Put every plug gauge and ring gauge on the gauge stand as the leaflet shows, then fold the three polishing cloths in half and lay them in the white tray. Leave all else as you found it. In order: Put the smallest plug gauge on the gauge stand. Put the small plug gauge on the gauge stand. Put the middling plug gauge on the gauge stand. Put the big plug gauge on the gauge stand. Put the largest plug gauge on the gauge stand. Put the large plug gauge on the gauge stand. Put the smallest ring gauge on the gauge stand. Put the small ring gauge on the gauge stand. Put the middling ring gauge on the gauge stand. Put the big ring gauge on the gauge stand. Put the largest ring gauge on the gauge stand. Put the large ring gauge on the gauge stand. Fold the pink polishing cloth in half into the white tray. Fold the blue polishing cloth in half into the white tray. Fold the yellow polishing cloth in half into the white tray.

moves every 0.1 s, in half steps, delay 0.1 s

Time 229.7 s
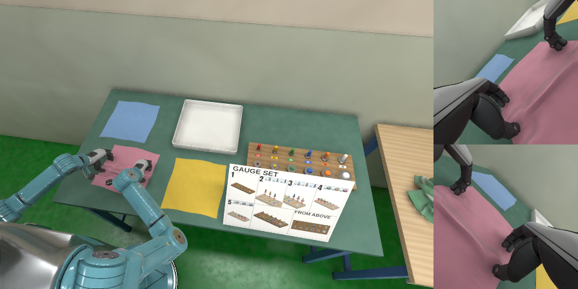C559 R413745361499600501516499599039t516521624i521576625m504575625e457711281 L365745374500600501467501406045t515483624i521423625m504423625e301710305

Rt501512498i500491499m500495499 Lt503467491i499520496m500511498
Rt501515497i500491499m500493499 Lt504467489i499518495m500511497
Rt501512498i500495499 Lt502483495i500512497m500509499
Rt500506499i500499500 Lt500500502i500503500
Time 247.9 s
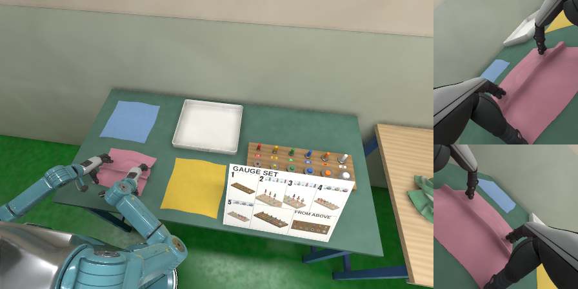C559 R408744352501600509515491599096t515490624i521605625m504607626e457713273 L364744364504600508462509408096t515512623i521396625m504394625e293711296

R496504479 L494504480t502504499
R496504479t501495498 L494502480
R496504479 L493504478
R496502479t501495498 L494504480
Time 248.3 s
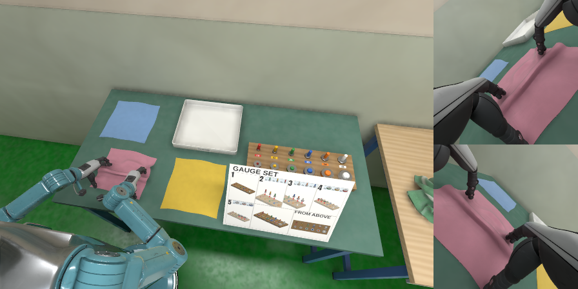C559 R408744348501600509515491599096t515489623i521605625m504607626e457714271 L363744360504600509462509408096t516513623i521396625m504394625e292712293

R496502479 L496502479t500503499
R496502479 L496504479
R497500481t500499500e506500491 L494502480
R495500482t499512503i500495501m500495500 L494502480t499496501i500504501m500504500
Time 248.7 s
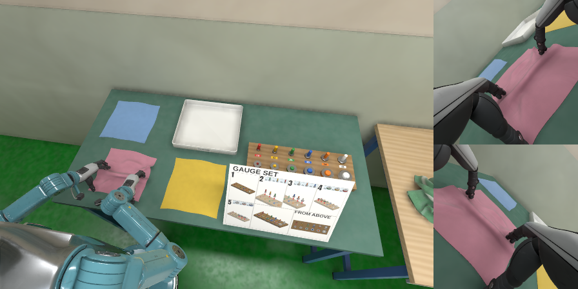C559 R407744343501600509515491599096t516485622i521605625m504607626e458714268 L362744356504600508462509408096t516513623i521396625m504394625e290712291

R495498484t499519503i500490501m500490500 L496500483t499490502i500510501m500510500
R497494488t499518502i500489500m500489500 L497496488t500488501i500510500m500512500
R500490496t500514501m500489500 L498490494t500486501i500507499m500512500
R500486500t500511500i500493499m500489500 L500484500t500488500i500507499m500512500
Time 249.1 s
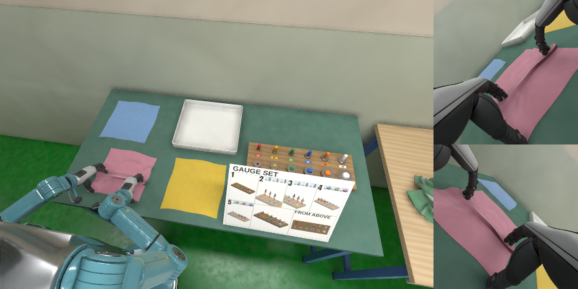C559 R406743341501600509515491599074t515504625i521592626m504595626e458714267 L361743353504600508462509408078t515500625i521408626m504407625e289712289

R502482503t500505500i500490500m500489500 L500482504t500489500i500510500m500512500
R502484506t500505500i500495500m500495500 L501484509t501490500i500507500m500503500
R505488511497500499500i500495500m500495500 L501490513498498501500t501500500i500501500m500501500
R505492516t500505500i500497500m500498500 L502494518497498502500t500498500i500502500m500502500
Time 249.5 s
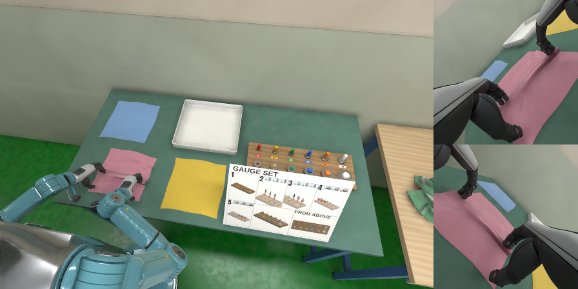C559 R407740342501600508515492599059t515511625i521584625m504585626e458714269 L362740355503600508463509408059t516489625i521416626m504415625e290712291

R506496517496500500500t500499500i500499500 L503496519497498502500t500488499i500509499m500507499
R506498517t500504500i500496500m500497500 L503498519t499500500i500501500m500501500
R506498517498502501500t500499500i500499500m500498500 L502498518497498499500t500501500i500499500m501500500
R505500516498502501500 L502498515i500497500m500499500
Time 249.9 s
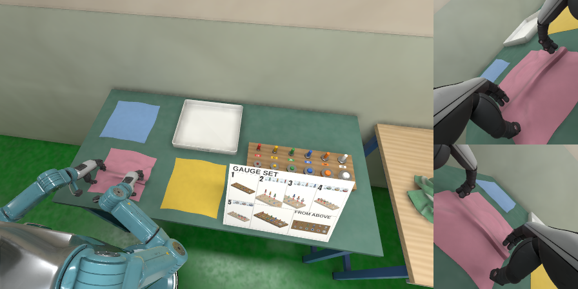C559 R408739346501600506515494599053t515513625i521581625m504582626e457713272 L362739359502600506464506407054t515487625i521418625m504418625e293711295

L501500509498498501500
hold
L500500500
hold
R502500503 L501500502
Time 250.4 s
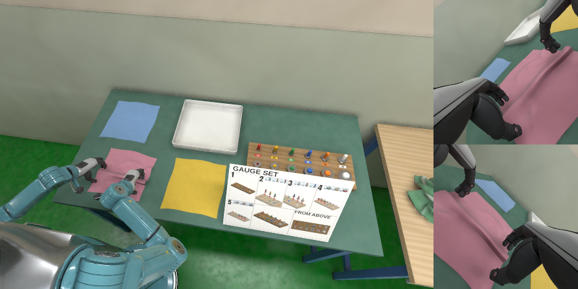C559 R408739347500600506515494599054t515512625i521581625m504582626e457713272 L362739360502600505465505407055t515488625i521418625m504418625e293711296

R504498510497500499500 L502500511498500501500
R505498516 L504498517
R506498517496500500500 L503498519496498500500
R506498517 L500498519
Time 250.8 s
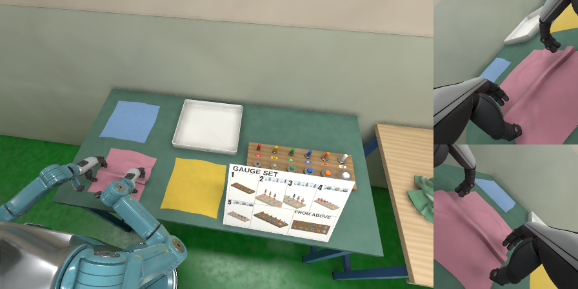C559 R409739349501600504515496599054t515512625i521581625m504582626e457713275 L363739362501600504465504406055t515488625i521418625m504418625e295711298

R506498517497502502500 L502498518498498501500
R506498517 L502498518498498501500
R506498517497500499500 L502498518497498502500
R504498514497500499500 L502498515
